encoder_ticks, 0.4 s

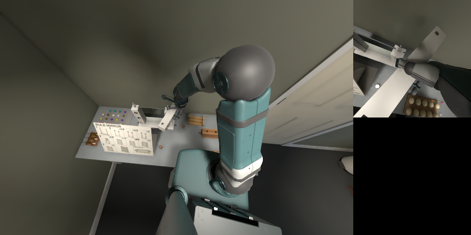R joints -39 24 124 32 54, 340 269 357, -58 16 -80, 77 -21 -60, 0, tips 81 62 84, 20 36 111, 5 40 110. Torso joints 875. Base. Head 12 62. Camera 3 187 1028, 46 10 -88, 22 -98 0
1610,2324,3455,2411,2662,0,81,62,84,20,36,111,5,40,110,875,0,0,2048,2190,2754

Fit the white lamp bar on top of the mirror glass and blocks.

1526,2337,3357,2496,2936,0,57,79,80,19,34,110,5,39,109,875,0,0,2048,2190,2754
